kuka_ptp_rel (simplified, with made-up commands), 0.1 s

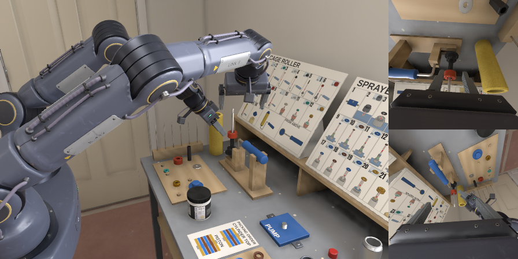R joints -4 58 29 46 -17 65 -50, 675 9 1128, 20 54 -82, -94 35 0, 110. L joints -27 66 -54 77 -108 -26 124, 702 210 960, 59 -3 -81, 5 100 0, 44. Torso joints 590. Base. Camera 245 -736 1424, 32 86 -40, 93 -36 -3

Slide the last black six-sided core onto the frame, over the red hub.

R: PTP_REL {A1 0.01, A2 -0.02, A3 0.00, A4 0.07, A5 0.00, A6 -0.06, A7 0.01}
L: PTP_REL {A1 1.96, A2 -3.15, A3 3.60, A4 3.93, A5 2.48, A6 3.57, A7 -5.80}
